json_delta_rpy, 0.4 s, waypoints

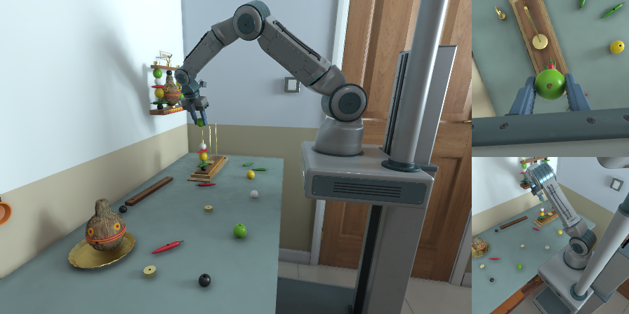R 617 -206 268, -11 -41 -91, -97 25 0, 38. Base. Camera 229 862 434, 20 -94 -28, -98 -21 1

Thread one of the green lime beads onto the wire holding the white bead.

{"arm": {"position": {"x": -1.1, "y": -9.6, "z": -8.9}, "rotation": {"roll": -0.2, "pitch": 0.0, "yaw": 0.0}, "grip": 0.27}, "base": {"forward": 0.1, "left": 0.0, "turn_left": 0.0}}
